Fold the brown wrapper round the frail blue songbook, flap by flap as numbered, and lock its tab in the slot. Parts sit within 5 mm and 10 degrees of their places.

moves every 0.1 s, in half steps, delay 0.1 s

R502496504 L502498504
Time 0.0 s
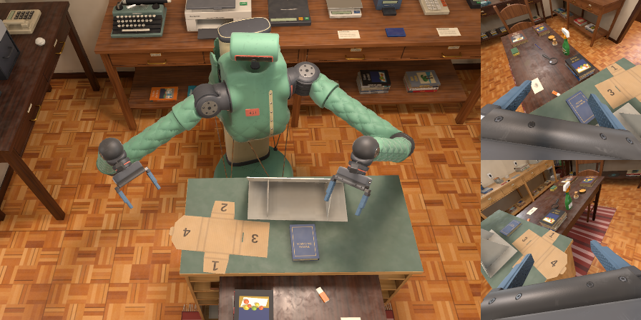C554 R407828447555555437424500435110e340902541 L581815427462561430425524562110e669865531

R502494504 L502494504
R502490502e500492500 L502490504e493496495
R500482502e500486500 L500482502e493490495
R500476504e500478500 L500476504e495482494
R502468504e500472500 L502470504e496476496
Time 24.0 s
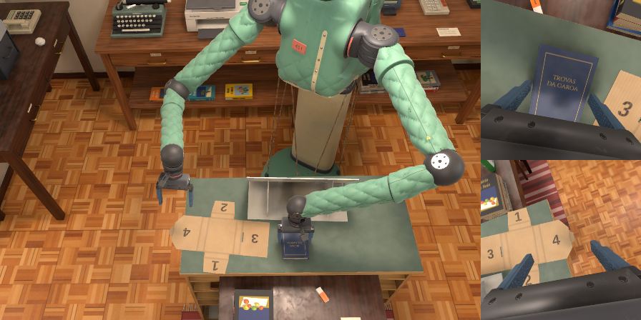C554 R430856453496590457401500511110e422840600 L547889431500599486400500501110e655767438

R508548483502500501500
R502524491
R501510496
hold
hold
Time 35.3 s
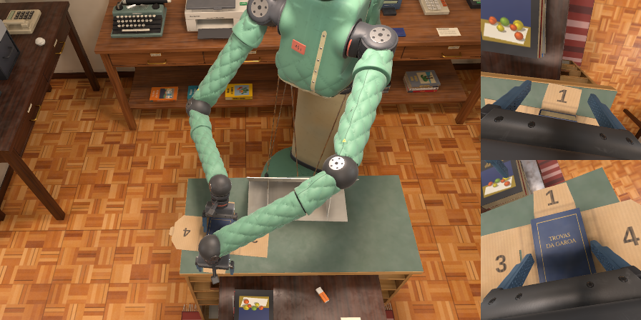C554 R471888440494587451401500512110e446859590 L469882397500600500401500511110e579782446

R500514523 L502496504500500500460
R503516522 L502498501500500500460
R503516515 L508506499500500500460
R502514507 L514516498500500500460
R502508501 L522532494497500500460
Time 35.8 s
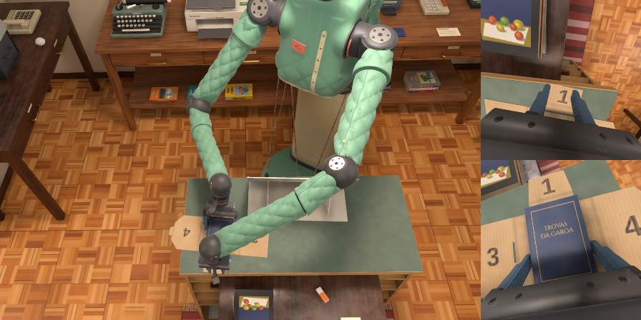C554 R471892444494587450401500512110e445861594 L470883397500600501401500511030e580782446

R502506501500498500500 L524540491
L522540494
L511532499
R502506501 L504522501
L502512504500500500500
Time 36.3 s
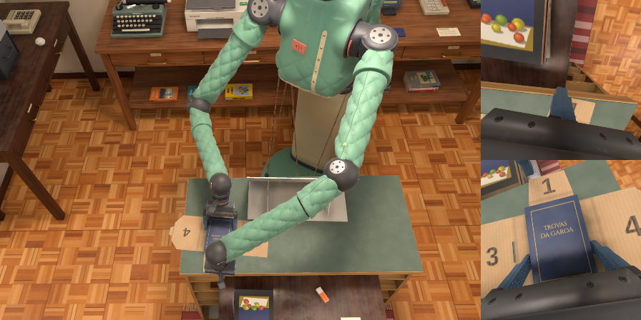C554 R471893444494586450401500511110e445861595 L474893395500600500401500511000e581788447

L501500508
L501496511
L504494508
L504496508
L503494510
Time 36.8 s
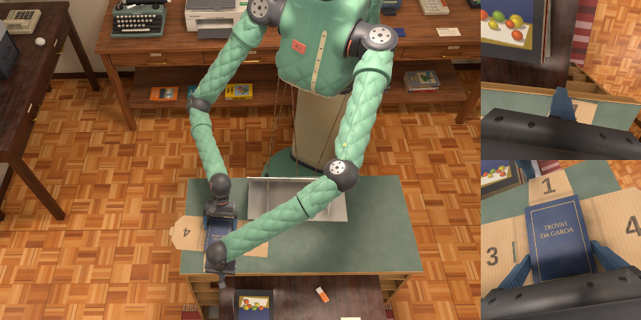C554 R471893445495586450401500511110e445861595 L475894396500600499401500511000e581789447

L501492508
L501486508
L501482511
L503478512
L503476512
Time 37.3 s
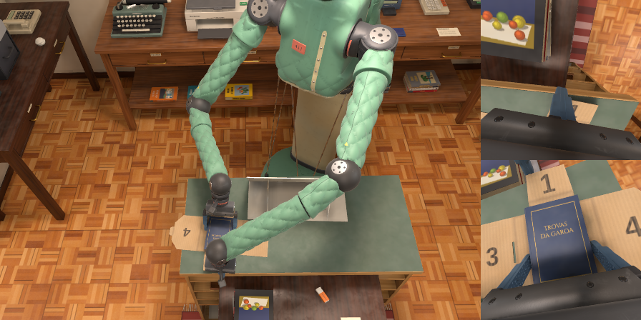C554 R471893445495586450401500510110e445861595 L475891397500600499401500511000e582787446

L502472514
L503468520
L503464522506500499500
L503464530510500500500
L496472535520500497500
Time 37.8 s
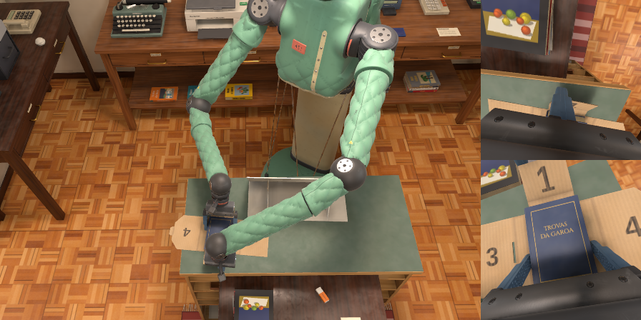C554 R471893445495586450401500511110e445861595 L475884401500600501401500511000e586782444

L488482541528500496500
L486498545531500496500
L488510541525500497500
L494528531514500498500
L502542517
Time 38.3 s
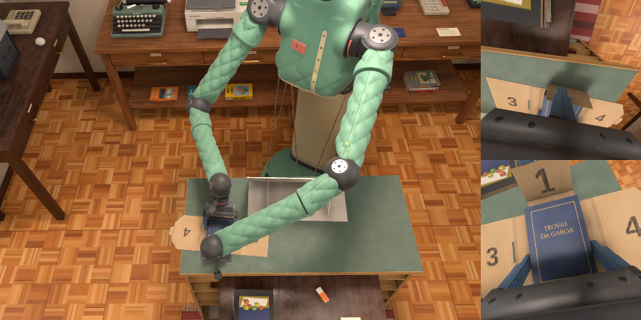C554 R471893445495586450401500510110e445861595 L472883411503597523401500511000e581786447

L504538508
L501524506
L502512504
hold
hold
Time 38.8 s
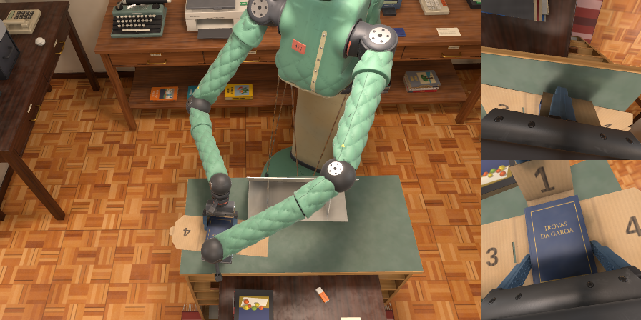C554 R471893445495586450401500510110e445861595 L472891412503597524401500511000e579792449

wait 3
R502506501500502500493 L504492505496508505500
L504488508493514510500
L506486509489522514500e510492493
L506486512488528516500
L503486512487530517500
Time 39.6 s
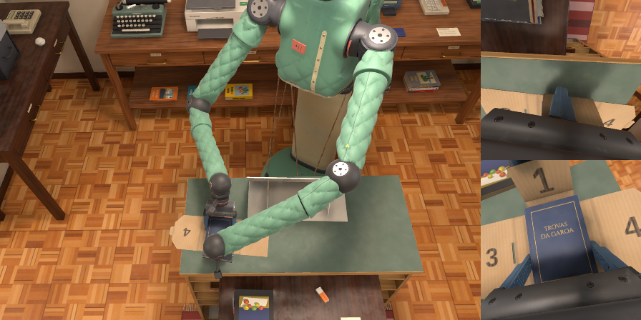C554 R471892445494586450401500511105e445861595 L472890413499598519402495521000e584789446

L503488512485532519500
L504490511485532519500
L504492511487530517500
L504492511487530517500
L504494511485532519500
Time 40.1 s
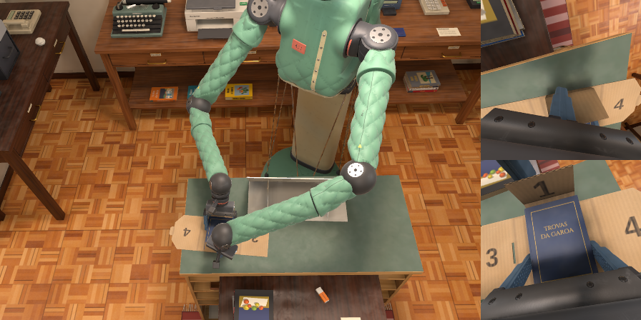C554 R471892445494586449401500511105e445861595 L473887416486599508414484548000e595785442

L503494512485532519500
L503494512485532519500
L503494512487532517500
L504494511487530517500
L504494511487530517500
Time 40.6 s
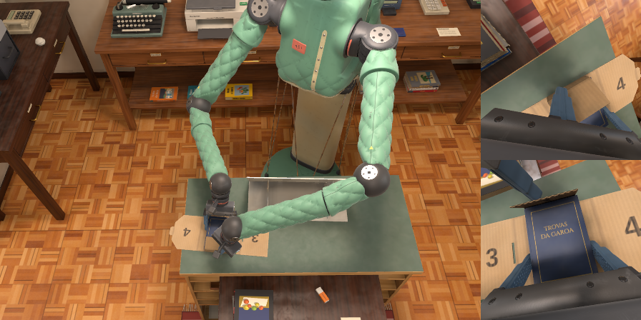C554 R471892445494586449401500511105e445861595 L473886418471596501435479573000e605786440

L504492511484530518500
L503492512484532518500
L503492512487532517500
L503494510487530517500
R503506500503500500505 L503496512487530517500
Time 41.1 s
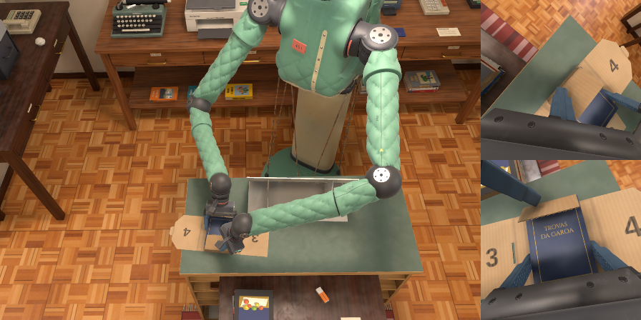C554 R471893445494586450401500511105e445861595 L473885420457590498459482589000e615788439

L503498512487530517500
L503500512485532519500e516526505
R502506501500500500500 L503502510485532519500
R502504501 L503502510487530517500
R502494507 L501504508487528517500
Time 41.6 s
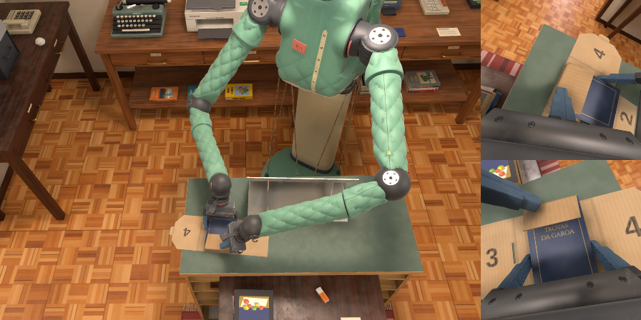C554 R471893445494587450401500511110e445860594 L474884423442582502488490599000e623792439

R504480518 L502506507488524516500
R505458536503500500500 L504508505491516508500
R509444554508500499500 L502506504495510504500
R512452577522500497500e484488508
R512470593534500496460
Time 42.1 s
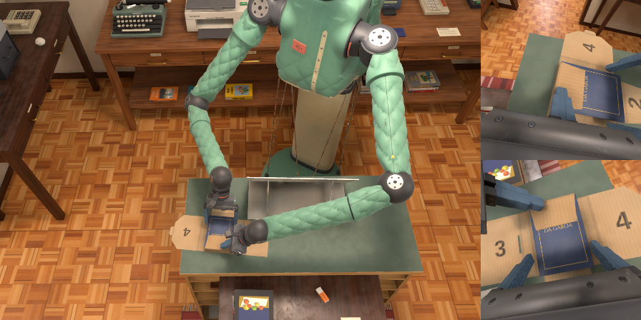C554 R473886451495588452401500511110e442859598 L474886424433574507511500599000e627798441

R513488595539500495460 L500504503
R510502589538498496460
R508514584539498495460e485486496
R506522578539500495460e472472491
R502520560532500497460e471470488
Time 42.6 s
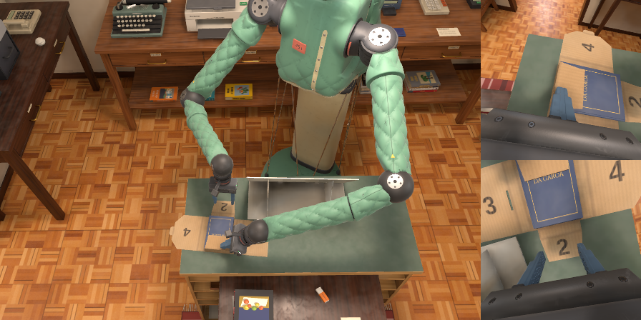C554 R476884474498598482401500511055e437856601 L474886424433574507511500599000e627798441

R500514543522500497466e477472487
R502506524514500498500e489482489
Re496492489
R500498503
hold
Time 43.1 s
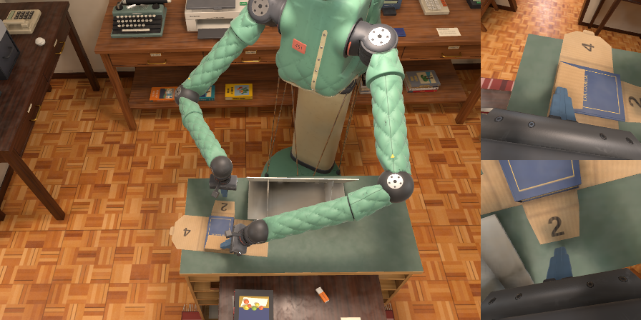C554 R476887484500600500401500511000e432851601 L474886424433574507511500599000e627798441

hold
hold
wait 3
R500508500
R500518500
R502524501497500500500
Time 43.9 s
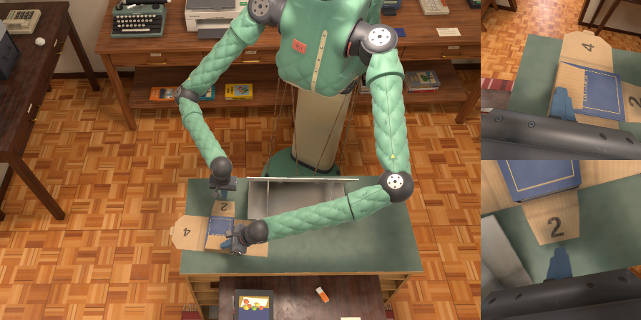C554 R476889484500600500401500511000e432851601 L474886424433574507511500599000e627798441

R502526501
R499522502
R500512500
R500504497
R500500493
